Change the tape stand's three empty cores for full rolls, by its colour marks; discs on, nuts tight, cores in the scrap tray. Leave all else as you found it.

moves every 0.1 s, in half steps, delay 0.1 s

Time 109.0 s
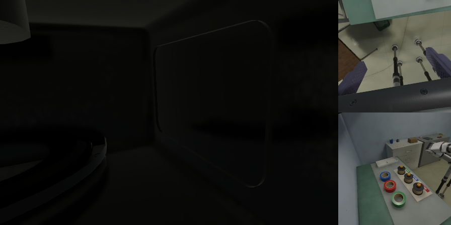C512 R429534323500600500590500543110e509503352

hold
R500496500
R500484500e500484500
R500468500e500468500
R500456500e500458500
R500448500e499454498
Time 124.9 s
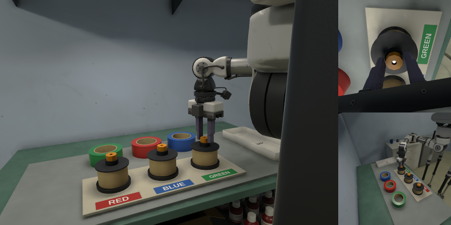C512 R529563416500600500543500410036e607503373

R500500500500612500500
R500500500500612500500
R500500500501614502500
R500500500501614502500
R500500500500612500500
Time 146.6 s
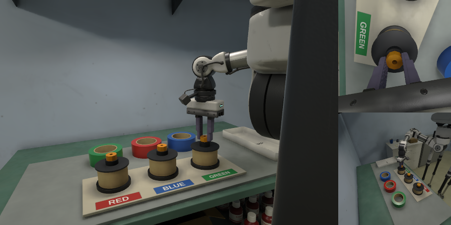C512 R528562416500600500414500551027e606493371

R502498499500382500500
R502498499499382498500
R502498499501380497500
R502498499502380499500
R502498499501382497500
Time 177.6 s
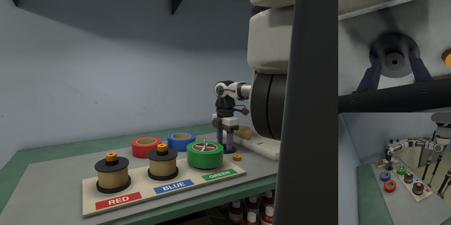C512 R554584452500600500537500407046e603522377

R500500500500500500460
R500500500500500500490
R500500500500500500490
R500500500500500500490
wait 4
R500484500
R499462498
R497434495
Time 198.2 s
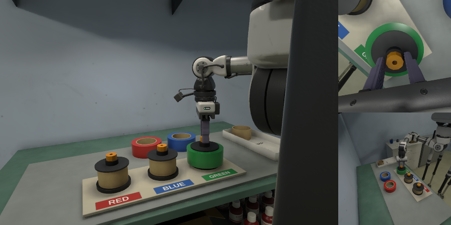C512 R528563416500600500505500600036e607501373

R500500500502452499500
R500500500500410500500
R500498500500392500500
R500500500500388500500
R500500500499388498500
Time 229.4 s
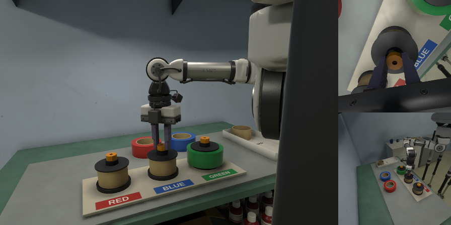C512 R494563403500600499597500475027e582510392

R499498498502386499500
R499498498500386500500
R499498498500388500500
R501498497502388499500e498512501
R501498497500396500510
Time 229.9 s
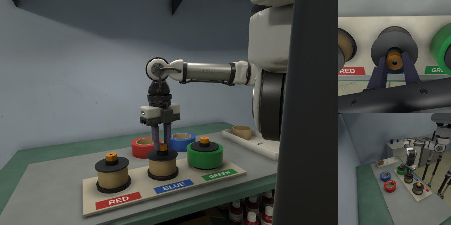C512 R494563403500600499570500572027e582512393

R501498497500434500509
hold
R501498497500496500500
R500500500
hold
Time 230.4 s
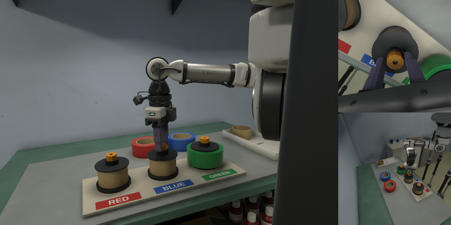C512 R494562402500600499536501593037e582513393

R500500500500508500500
R500500500500548500500
R500500500501590502500
R500500500501608502500
R500500500500612500500
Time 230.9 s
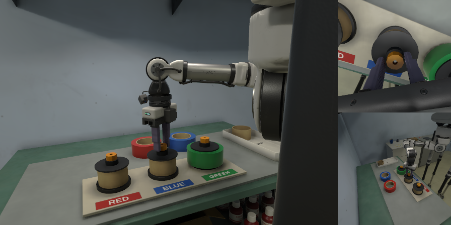C512 R494563402500600500573500568036e583512392

R500500500500612500500
R500500500500612500500e498500501
R500500500499612503500
R500500500499612503500
R500498500500612500500
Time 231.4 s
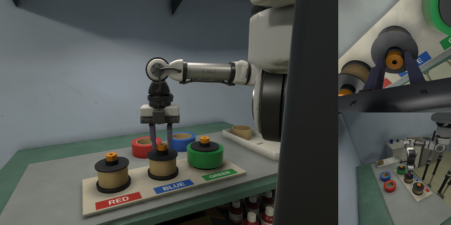C512 R494563402499600500595501470036e583510392

R500500500500612500500
R500500500500612500500
R500500500500612500500
R500500500501612502500
R500500500501614502500e502498499
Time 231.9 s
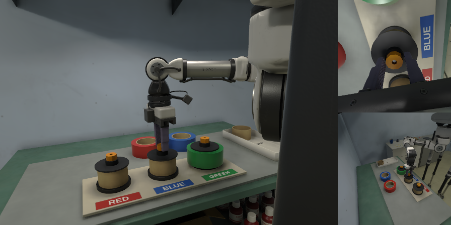C512 R494563402501600500521500402036e582506392

R500500500499614503500
R500500500498612501500
R500500500500612500500
R500500500500612500500
R500500500500612500500
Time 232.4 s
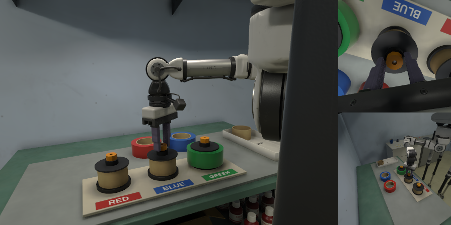C512 R494563402500600500425500434036e583504392

R500500500500612500500
R500500500501612502500
R500500500501612502500e499490498
R500500500500612500500
R500500500498612501500
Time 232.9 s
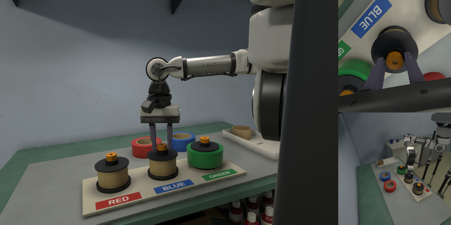C512 R494563402500600500405500533036e582500391

R500500500498612501500
R500500500500604500464
R500500500500566500500
R500500500500524500500
hold
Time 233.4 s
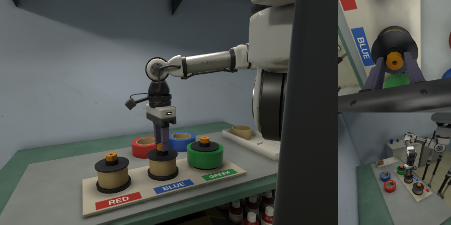C512 R494563402500600500459500591027e582496391

hold
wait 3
R502500499500452500500e501514502
R502498499500406500500
R502498499500390500500
R500498500502388499500
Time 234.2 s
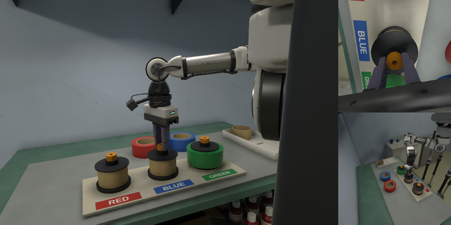C512 R494563402500600500424500565027e583499391

R500498500502388499500e497520504
R500498500502388499500
R500498500502388499500
R500498500502388499500
R500498500502386499500
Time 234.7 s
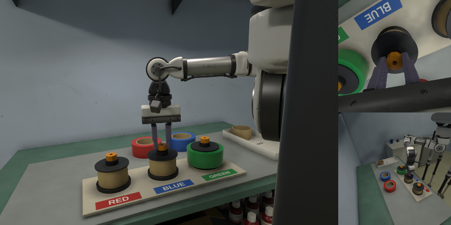C512 R494563402500600500406500466027e583503392

R500498500502386499500
R500498500502388499500
R500498500502388499500e501516502
R500498500502388499500
R499498498502388499500
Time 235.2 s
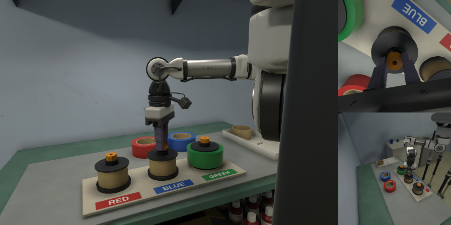C512 R494563402500600499483499401027e583507392

R499498498503388501500
R499498498503386501500
R499498498503386501500
R499498498503388501500
R499498498503388501500e500512500
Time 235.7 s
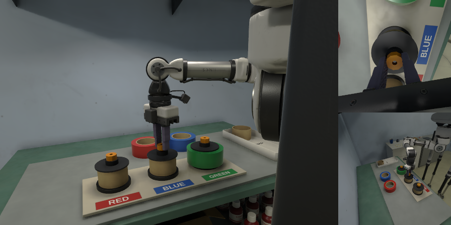C512 R494563403500600500578500437027e583509392

R499498498502388499500
R499498498500388500500
R499498498500386500500
R499498498500386500500
R501498497500388500500
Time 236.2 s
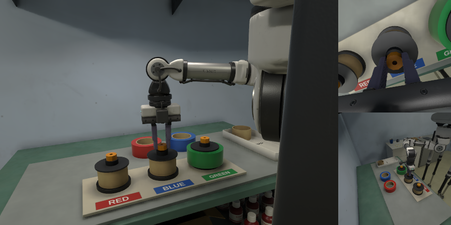C512 R494563403500600500593500537027e582511392

R501498497500388500500e498514501
R501498497500396500510
R501498497500434500509
hold
hold
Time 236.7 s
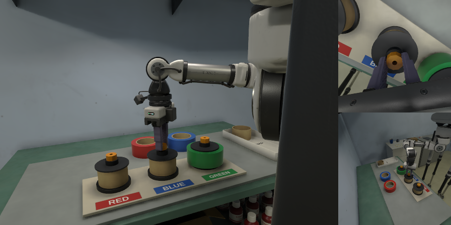C512 R494562402500600499536501593037e582513393

R500502500500508500500
R500502500500546500500
R500500500500588500500
R500500500500608500500
R500500500500612500500
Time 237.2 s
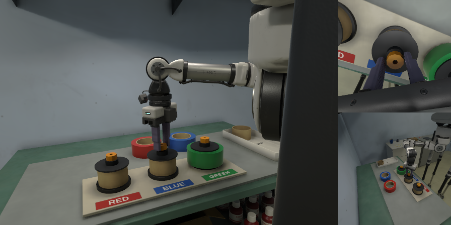C512 R494562402500600500573500569036e582512392

R500500500501614502500e504494498
R500500500501614502500
R500498500500612500500
R500498500498612501500
R500500500499612503500e504498498
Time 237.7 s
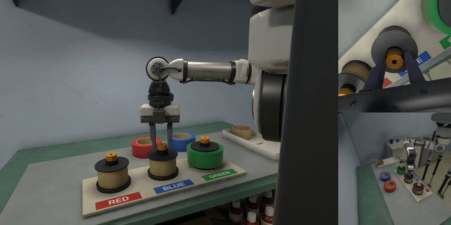C512 R494562402500600500595500470036e583509392

R501502502501612502500
R500500500500612500500
R500500500500612500500
R500500500500612500500
R500500500498612501500e500494500
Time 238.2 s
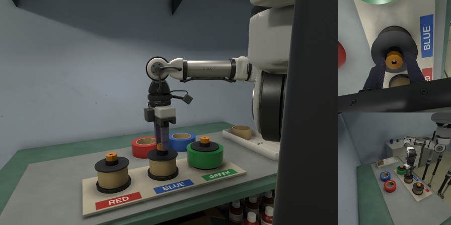C512 R494562402500600500521500402036e583506392

R500500500499612503500
R500500500501612502500
R500500500500612500500
R500500500500612500500
R500500500500612500500e502492499
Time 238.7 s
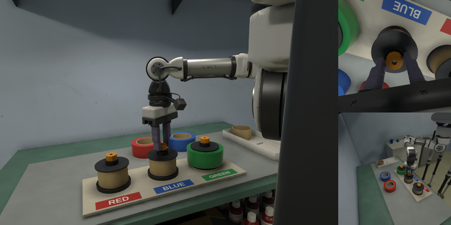C512 R494562402500600500425500434036e583503392

R500500500500612500500
R500500500500614500500
R500500500500614500500
R500500500499612503500
R500500500501612502500
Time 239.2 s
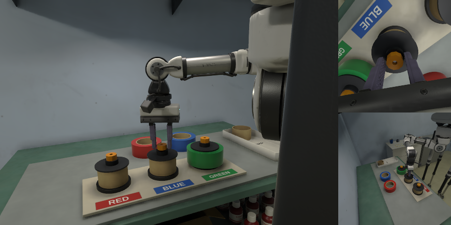C512 R494562402501600500406501533036e583499391

R500500500500612500500e499486498
R500498500498604501464
R500500500498566501500
R500500500
hold
